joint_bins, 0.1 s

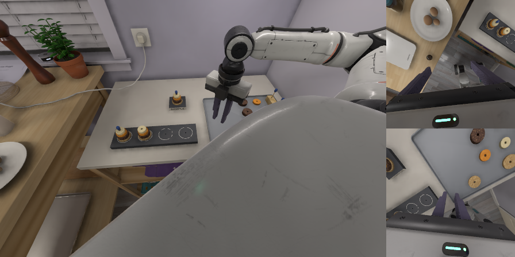R joints 89 88 -88 131 90 -90 120, 317 -360 124, 1 0 -100, -98 -22 -1, 25. L joints 132 47 -110 99 119 -98 49, 427 241 317, 0 0 -100, 0 -100 0, 128. Torso joints 336. Base. Head -42 53. Camera 125 -50 516, 45 -40 -80, -67 -74 0

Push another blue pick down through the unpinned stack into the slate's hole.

127 146 129 131 129 128 113 50 128 128 128 128 128 128 128 255 128 128 128 128 128 128
